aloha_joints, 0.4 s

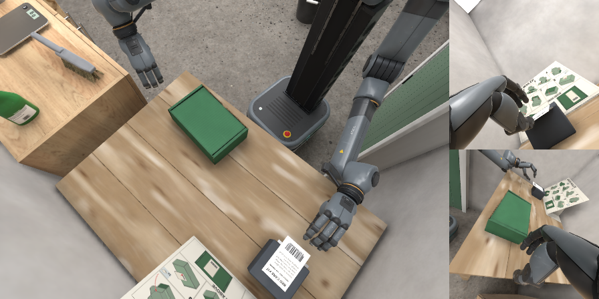R joints 44 28 -15 68 64 -90 -57, 655 -212 137, -3 -10 -99, 23 97 -10, 44, tips 16 17 123, 26 77 125, 6 77 124, -15 77 121. L joints 4 5 25 73 -41 25 44, 623 460 108, 86 12 -50, -50 -7 -86, 30, tips 17 -24 123, 26 -70 124, 6 -70 124, -15 -71 121. Torso joints 711. Base. Camera 783 318 754, -20 -27 -94, -76 65 -2
[0.069, 0.095, 0.441, 1.272, -0.710, 0.434, 0.764, 0.31, 0.017, -0.024, 0.123, 0.026, -0.070, 0.124, 0.006, -0.070, 0.124, -0.015, -0.071, 0.121, 0.772, 0.488, -0.257, 1.195, 1.114, -1.567, -0.996, 0.46, 0.016, 0.017, 0.123, 0.026, 0.077, 0.125, 0.006, 0.077, 0.124, -0.015, 0.077, 0.121, 0.711, 0.000, 0.000, 0.000]

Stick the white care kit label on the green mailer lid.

[0.063, 0.097, 0.446, 1.269, -0.713, 0.445, 0.757, 0.31, 0.017, -0.023, 0.124, 0.026, -0.069, 0.125, 0.006, -0.069, 0.125, -0.015, -0.070, 0.121, 0.772, 0.488, -0.257, 1.196, 1.114, -1.568, -0.995, 0.46, 0.017, 0.017, 0.123, 0.026, 0.077, 0.125, 0.006, 0.077, 0.124, -0.016, 0.077, 0.121, 0.710, 0.000, 0.000, 0.000]
